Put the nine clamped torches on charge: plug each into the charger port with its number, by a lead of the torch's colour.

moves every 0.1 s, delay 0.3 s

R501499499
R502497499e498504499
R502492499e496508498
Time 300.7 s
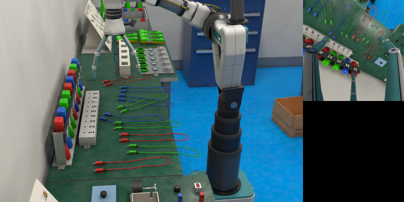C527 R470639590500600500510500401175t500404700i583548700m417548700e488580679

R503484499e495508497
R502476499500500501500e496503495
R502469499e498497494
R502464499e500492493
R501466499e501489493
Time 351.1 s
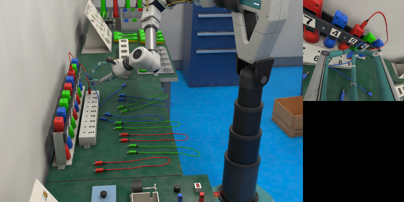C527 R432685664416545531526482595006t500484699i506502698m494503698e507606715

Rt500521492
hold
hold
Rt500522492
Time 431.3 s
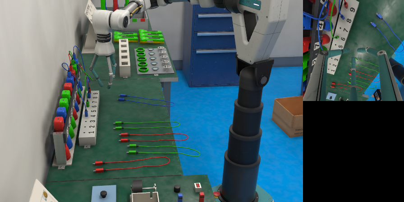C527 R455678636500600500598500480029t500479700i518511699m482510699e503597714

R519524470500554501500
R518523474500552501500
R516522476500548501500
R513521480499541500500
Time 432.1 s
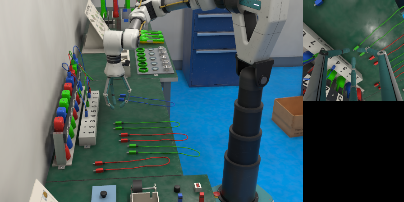C527 R465694619500600500529500404029t500479700i518511699m482510699e500609703

hold
hold
hold
R507517495500498501500
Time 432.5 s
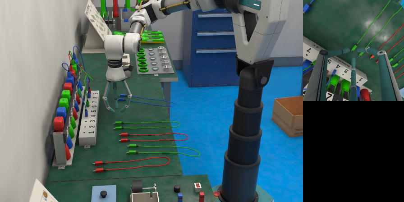C527 R466696618500600500520500402029t500479700i518511699m482510699e500611702

R511533492500495501500
R511541492
R507535495
R504526498
R502518499
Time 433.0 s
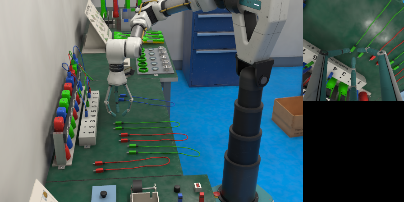C527 R468703616500600500523500403029t500479700i518511699m482510699e500615700

R501511500
R501506500t500503500i498499500m502499500
Rt500505500i496498500m504498500
Rt500505500m504498500
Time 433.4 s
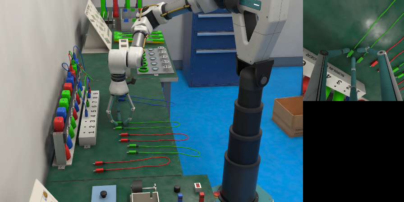C527 R469711616499600500524500403029t500479700i518511699m482510699e501618699

R502501500t500506500i496498500m504498500
Rt500506500i497498500m504498500
Rt500506500i497498500m504497500
Rt500502499i496498500m504497500
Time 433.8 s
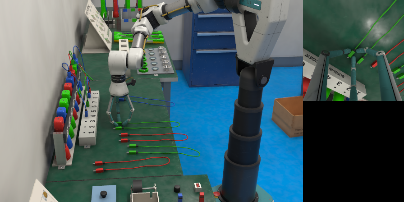C527 R468711616499600500524501403020t500484700i514508699m486508699e501618699

Rt500502499i500499500m501499500
Rt500511496i490494496m511493495
Rt500521492i480488490m522488490
Rt500527489i472483486m529483485
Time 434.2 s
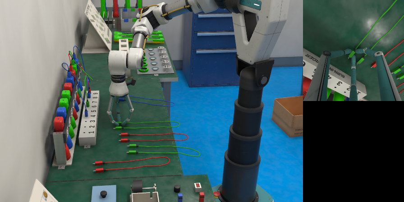C527 R468711616499600500524501403015t500485700i511507699m489506700e501618699

Ri476482487m523482487
Rt500524490m518481489
hold
Ri478481487m517480489
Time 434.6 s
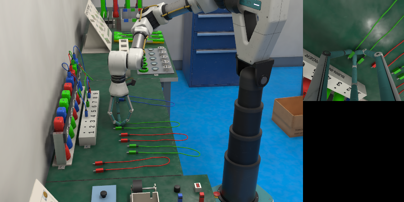C527 R468712616499600500524501403007t500488698i507506697m497507697e501618699

hold
hold
R502487500i479480488m517479489
R501474500500499500500e497486507
R498458502500494503500t500522492i483482491m512481492
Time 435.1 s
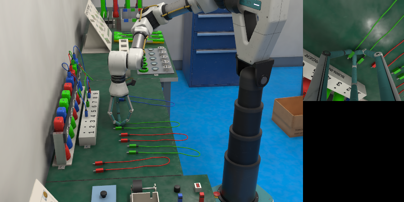C527 R468712616499600500524501403006t500488698i507506697m496506697e501618699

R496452505500486506500t500518494i489486494m506484495
R497457506502476512500
R497466507504467518500t500521493
R498476506507462522500t500522492i490486494m507484495
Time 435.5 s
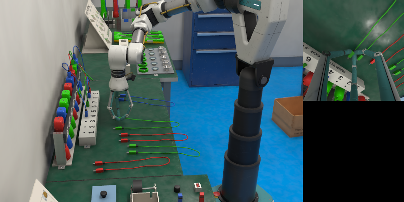C527 R468702617497600500529501404007t500487699i507505698m495505697e500613702

R497482505510459523500
R497487505513458523500
R495490505516459523500i491485494m506484495
R495492506518460523500
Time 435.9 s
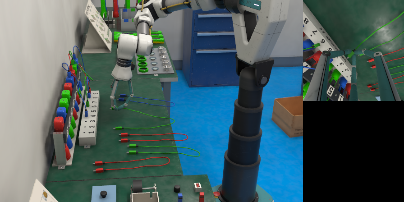C527 R465693619476597501561516423007t500486699i507505698m495505698e502610707

R494493506521461523500
R493494506523462523500m505484495e502499504
R492496506526463523500
R491497506528465522500
